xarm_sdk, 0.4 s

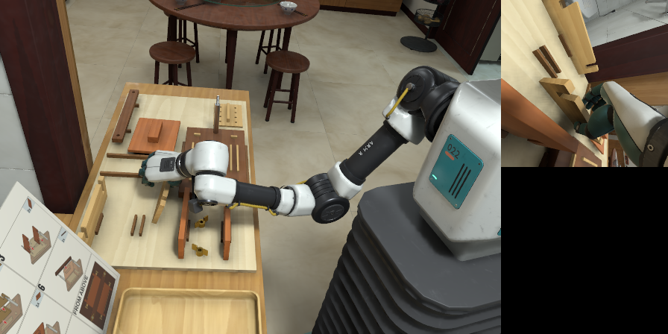R 536 -390 58, -6 -54 -84, 96 -26 10, 36, tips 15 21 125, 21 72 125, 4 72 126, -13 73 121, -28 75 109. Base. Camera 626 410 777, -29 -72 -63, -95 30 10
arm.set_servo_cartesian([535.6, -390.2, 58.2, 173.3, 32.7, 70.9])
arm.set_gripper_position(317)
arm.move_thumb(15.2, 21.2, 124.8)
arm.move_index(21.1, 72.0, 125.3)
arm.move_middle(3.9, 72.2, 125.6)
arm.move_ring(-12.7, 73.0, 121.3)
arm.move_little(-27.7, 74.7, 108.8)
base.move(0.0, 0.0, 0.0)

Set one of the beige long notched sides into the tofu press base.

arm.set_servo_cartesian([535.6, -390.1, 59.1, 172.6, 32.6, 69.6])
arm.set_gripper_position(259)
arm.move_thumb(15.2, 27.2, 124.8)
arm.move_index(21.1, 67.0, 125.3)
arm.move_middle(3.9, 66.2, 125.6)
arm.move_ring(-12.7, 69.0, 121.3)
arm.move_little(-27.7, 68.7, 108.8)
base.move(0.1, 0.1, 0.0)
